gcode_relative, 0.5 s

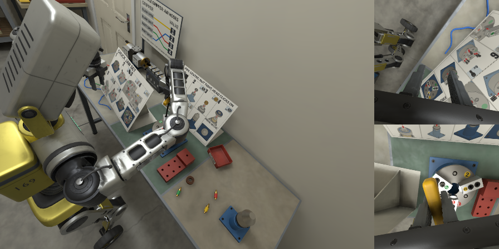R 526 -21 223, 0 1 -100, 28 -96 -1, 17. L 309 270 212, 0 0 -100, 94 35 0, 43. Base. Camera 54 -445 820, 57 33 -75, 69 -69 21

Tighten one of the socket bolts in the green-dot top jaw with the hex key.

T1 G91 G1 X0.1 Y-0.2 Z-7.5 A0.0 B0.1 C1.0 S0.3
